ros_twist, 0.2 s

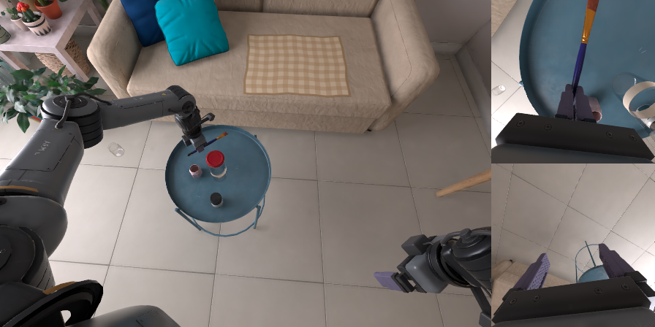R 400 -230 885, 0 0 -100, -93 36 0, 94. L 476 450 576, 0 0 -100, -36 -93 0, 8. Base. Head 34 65. Camera 210 34 1412, 34 24 -91, 57 -82 0

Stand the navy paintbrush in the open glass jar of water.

right_twist: {linear: {x: 0.000, y: 0.000, z: 0.000}, angular: {x: 0.00, y: 0.00, z: 0.00}}
right_gripper: {position: 0.094}
left_twist: {linear: {x: 0.000, y: 0.002, z: 0.155}, angular: {x: 0.00, y: 0.00, z: 0.00}}
left_gripper: {position: 0.000}
cmd_vel: {linear: {x: 0.000, y: 0.000}, angular: {z: 0.00}}
head: {pan: 0.00, tilt: 0.00}
